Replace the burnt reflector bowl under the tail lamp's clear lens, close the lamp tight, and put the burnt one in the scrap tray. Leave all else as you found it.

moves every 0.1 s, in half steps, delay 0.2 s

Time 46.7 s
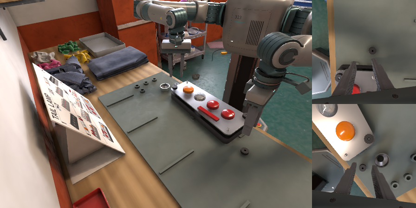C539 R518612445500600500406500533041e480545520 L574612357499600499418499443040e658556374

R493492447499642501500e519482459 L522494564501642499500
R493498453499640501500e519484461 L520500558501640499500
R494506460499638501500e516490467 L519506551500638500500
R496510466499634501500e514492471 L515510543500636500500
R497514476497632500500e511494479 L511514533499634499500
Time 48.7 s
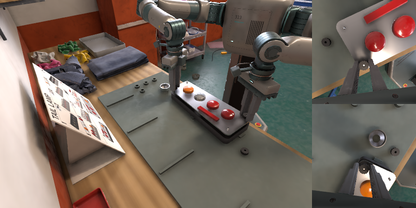C539 R516619429500600500554500584024e485543508 L580619375500600500465500593024e664562373

R500498503500370500500e499518499 L500498503500370500500
R500498503500360500500 L501496501500360500500e496494501
R500498503500356500500 L501496501500358500500
R499498501500356500500 L501498501500356500500
R499498501500356500500e497518497 L501498501500356500500
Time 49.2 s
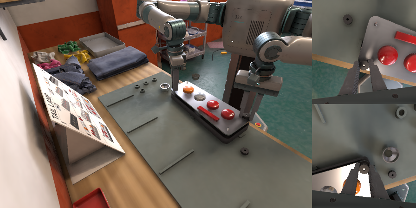C539 R516619429500600500467500594024e485546508 L580619375500600500405500530024e664561373

R499498501499356499500 L501498501500356500500
R500498500499356499500 L501498501500356500500
R500498500500356500500e499518496 L503496503500354500500
R500498500500356500500 L503496503500354500500
R500498500500356500500e499512499 L503498503500356500500
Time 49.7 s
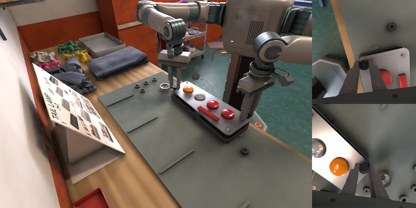C539 R516619429500600500401500517024e484550508 L580619375500600500428500431024e665560373

R501498501500356500500 L503498503500356500500
R501498501500356500500 L503498503500356500500
R501498501500356500500e499516499 L503498503500356500500
R501498501500356500500 L503498503500356500500
R501498501500354500500e502510496 L503498503500356500500e497488500
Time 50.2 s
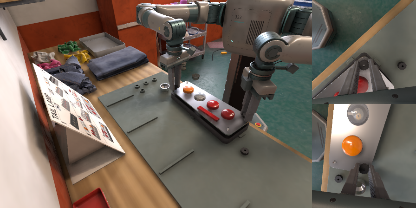C539 R516619429500600500438500422024e483553508 L580619375500600500526500403024e665560373

R501498501500354500500 L503498503500356500500
R501498501500356500500 L503498503500356500500
R503498503500356500500e502510493 L503498503500356500500
R503498503500356500500 L503498503500356500500
R503498503500356500500 L503498503500356500500
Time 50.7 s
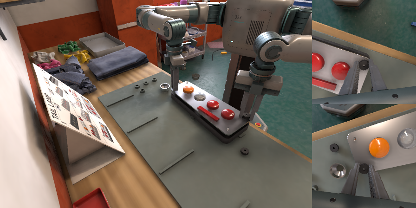C539 R516619429500600500538500408024e483555508 L580619375500600500597500476024e665557373

R503498503500356500500e502512493 L503498503500356500500
R503498503500362500500 L501498504500362500500
R503498503501372501500 L501498504500372500500
R501498504501402501500 L501498504500402500500
R501498504500434500500e502502496 L501498504500434500500
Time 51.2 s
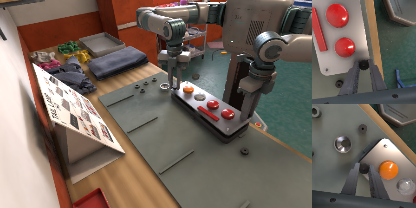C539 R516619429500600500599500486024e483557507 L580619375500600500570500571024e665556373

R501498504500466500500 L501498504500466500500
R501498504500484500500
hold
hold
L500498503500500500500
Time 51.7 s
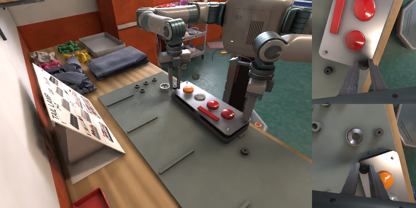C539 R516619429500600500599500516024e483557507 L580619375500600500546500589024e665556373

hold
hold
R501498504501520501514 L500498503500518500514
R501498504501542501512 L501498504500540500512
R500498503501578501500 L501498501500576500500
R501498501499608501500e502496496 L501498501500608500500e496500501
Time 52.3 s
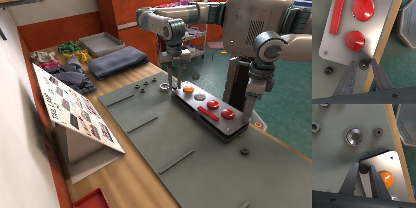C539 R516619429500600500600500507036e483557507 L580619375500600499554500584036e665556373

R500500500499630501500 L501498501500630500500
R501498501500640500500e501492499 L501498501500640500500
R501498501500644500500 L501496501500644500500
R501498501500644500500 L501498501500644500500
R501498501500644500500e501492499 L501498501500644500500
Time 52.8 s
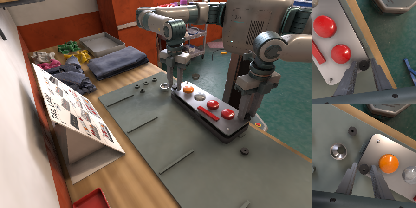C539 R516619429500600500567500426036e483555508 L580619375500600500600500509036e665557373

R501498501500644500500 L501498501500644500500
R500498503500644500500 L501498501500644500500
R501498501500644500500e503488497 L500498503500644500500
R501498501500644500500 L500498503500644500500
R501498501500644500500 L500498503500644500500
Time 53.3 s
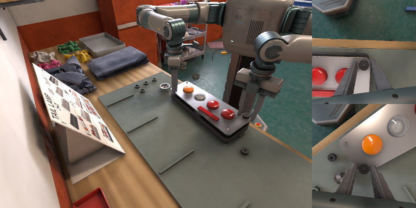C539 R516619429500600500467500406036e483553508 L580619375500600500556500417036e665559373

R501498501500644500500e503490497 L501498501500644500500
R501498501500644500500 L501498501500644500500e497504500
R500498503500644500500 L501498501500644500500
R500498503500644500500 L501498501500644500500
R501498501500644500500 L501498501500644500500
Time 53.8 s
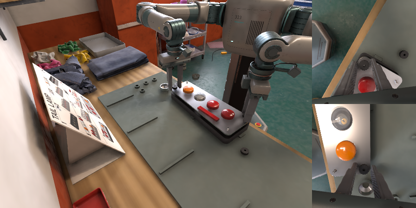C539 R516619429500600500401500483036e484550508 L580619375500600500455500411036e665560373

R501498501500644500500e504488496 L500498503500644500500
R501498501500644500500 L501498501500644500500
R500498503500644500500 L501498501500644500500e493502501
R501498501500644500500e504486499 L501498501500644500500
R501498501500644500500 L501498501500644500500
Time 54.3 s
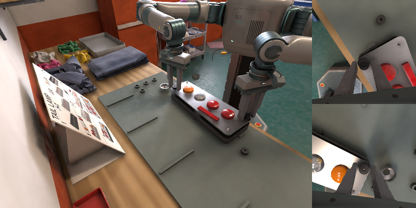C539 R516619429500600500438500578036e484548508 L580619375500600500400500496036e665561373

R501496501500644500500 L501498501500644500500
R501498504500638500500e503486500 L501498501500638500500
R500498503500628500500 L501498501499628501500
R501498501499598501500 L500498503499598501500
R501498501499566501500 L500498503500566500500
